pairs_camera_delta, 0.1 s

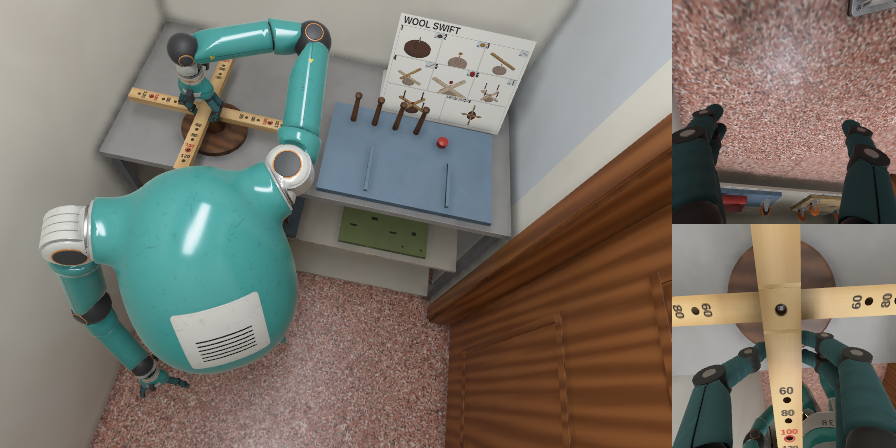R -370 -311 1155, -9 37 93, 98 21 1, 29, tips 0 -24 145, 12 23 147, -12 23 146. L -613 589 1470, -1 64 77, 99 -12 11, 126, tips 0 75 145, 12 -74 147, -12 -74 147. Base. Camera 1873, 11 -43 -90

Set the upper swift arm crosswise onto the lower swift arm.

R: position x=-1 y=+3 z=+6 rotation rx=+0.1 ry=-0.1 rz=+0.1 grip=-15 thumb thumb_x=+0 thumb_y=+31 thumb_z=-15 index index_x=+0 index_y=-26 index_z=-10 middle middle_x=+0 middle_y=-24 middle_z=-9 | L: position x=+0 y=+0 z=+0 | base forward=+0 left=+0 turn_left=+0.0
